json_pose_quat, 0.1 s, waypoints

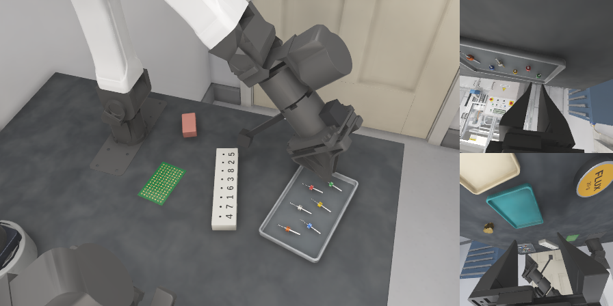R 265 -54 85, 12 55 -83, -99 16 -4, 75. L 434 286 38, 67 -14 -73, 21 98 0, 18. Camera 445 -138 579, -25 59 -77, 94 33 -5
{"right": {"position": [0.265, -0.054, 0.085], "rotation": [0.237, -0.626, 0.722, 0.175], "gripper": 0.075}, "left": {"position": [0.434, 0.286, 0.038], "rotation": [0.368, 0.100, 0.924, -0.038], "gripper": 0.018}}

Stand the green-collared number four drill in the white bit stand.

{"left": {"position": [0.435, 0.288, 0.037], "rotation": [0.368, 0.142, 0.917, -0.054]}}
